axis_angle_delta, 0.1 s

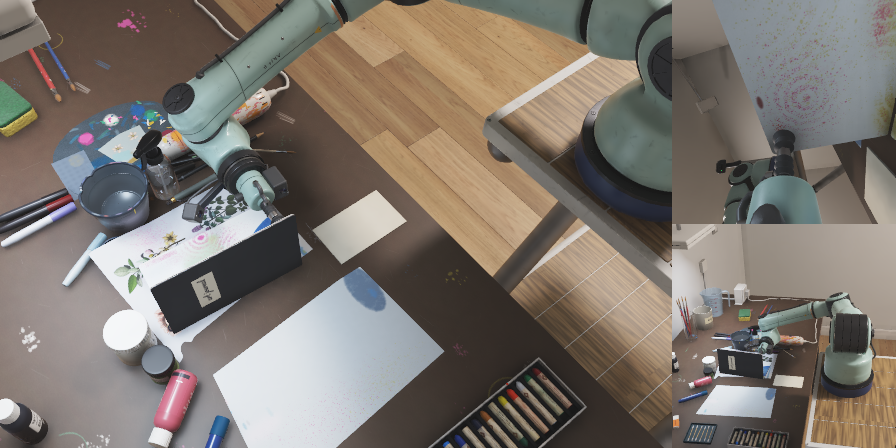R 632 -317 113, 8 100 5, 0 5 -100, 40. Camera 850 110 843, -32 -44 -84, -80 60 -1

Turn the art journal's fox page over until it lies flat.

position: 0.0 0.1 0.0; rotation: -1.00 -0.07 0.00 0.6
